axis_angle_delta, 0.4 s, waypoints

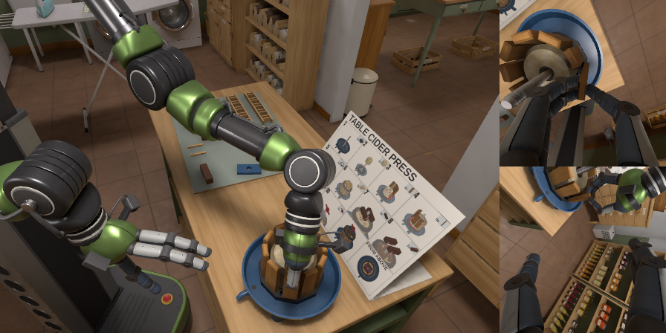R 458 -171 295, 76 10 -64, 63 8 77, 126, tips 0 -75 146, 12 74 147, -12 74 147. L 644 -51 181, 0 8 -100, 3 -100 -8, 5, tips 0 11 144, 12 -11 146, -12 -12 146. Base. Camera 639 -407 773, -18 72 -67, 97 25 1

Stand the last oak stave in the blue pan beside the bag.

right position: 0.0 0.0 0.0; thumb: 0.0 0.0 0.0; index: 0.0 0.0 0.0; middle: 0.0 0.0 0.0
left position: -0.4 1.0 -2.0; rotation: 0.81 0.59 -0.01 1.8; gripper: 0.0; thumb: 0.0 -2.7 -1.5; index: 0.0 2.5 -1.3; middle: 0.0 2.7 -1.5
base: 0.0 0.0 0.0
